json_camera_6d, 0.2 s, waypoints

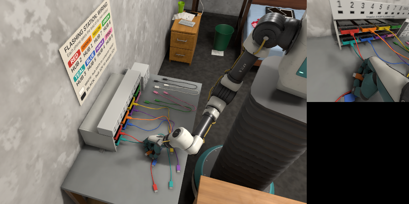R -25 249 1063, -37 82 43, -56 -57 60, 10, tips 18 29 106, 18 64 107, 6 44 74, -10 40 66, -21 39 60. Base. Camera 1768, 0 -65 -76
{"arm": {"position": [-0.025, 0.249, 1.063], "rotation": [-0.740, 0.018, -0.672, -0.559, -0.572, 0.600], "gripper": 0.010, "thumb": [0.018, 0.029, 0.106], "index": [0.018, 0.064, 0.107], "middle": [0.006, 0.044, 0.074], "ring": [-0.010, 0.040, 0.066], "little": [-0.021, 0.039, 0.060]}, "base": [0.000, 0.000, 0.000]}

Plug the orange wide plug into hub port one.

{"arm": {"position": [-0.024, 0.252, 1.066], "rotation": [-0.737, 0.024, -0.675, -0.566, -0.567, 0.598], "gripper": 0.003, "thumb": [0.018, 0.033, 0.106], "index": [0.018, 0.060, 0.108], "middle": [0.006, 0.044, 0.074], "ring": [-0.010, 0.041, 0.066], "little": [-0.021, 0.039, 0.060]}, "base": [0.000, 0.000, 0.001]}
